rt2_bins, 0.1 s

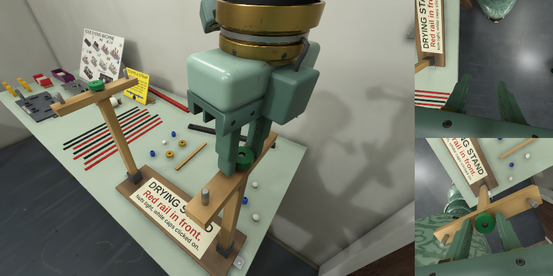R 332 -53 1145, 0 0 -100, 57 -82 0, 36. L 323 295 1128, 0 0 -100, -69 72 0, 41. Base. Head -3 41. Camera 181 -4 1308, 75 -4 -66, -5 -100 0

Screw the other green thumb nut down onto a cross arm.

0 129 128 128 128 128 130 170 128 128 128 128 128 128 161 128 128 128 128 128
